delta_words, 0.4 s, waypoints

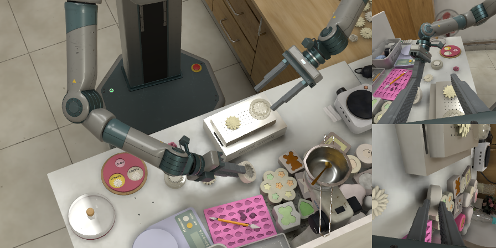R 202 1737 805, 79 59 16, 59 -81 5, 20. L 277 1552 968, -73 49 -48, -55 0 84, 70. Base. Camera 2545, 2 87 49, 100 -2 0

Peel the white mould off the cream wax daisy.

R right 1 down 26 tipnear 3 ccw 2 tipright 2 close 10 L right 0 tipaway 0 B500500500
